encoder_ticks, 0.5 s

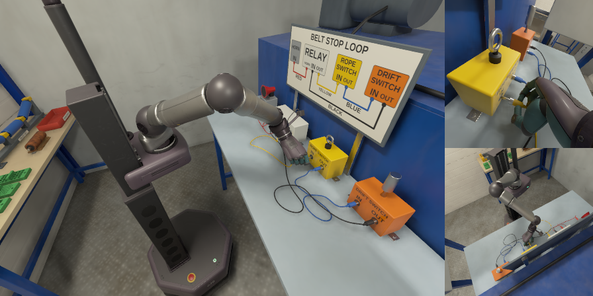R joints 61 66 51 95 71 -68 -26, 533 -334 29, 33 -10 -94, -29 -96 0, 2, tips 18 34 106, 19 57 108, 7 45 62, -10 43 56, -22 42 51. Torso joints 726. Base. Camera -45 -710 652, 37 69 -62, 83 -55 -11
2739,2803,2630,3128,2858,1273,1753,2,18,34,106,19,57,108,7,45,62,-10,43,56,-22,42,51,726,0,0,2048

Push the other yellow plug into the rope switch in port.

2707,2824,2628,3056,2876,1274,1713,0,21,52,97,22,41,98,7,45,63,-10,44,56,-21,41,51,726,0,0,2048
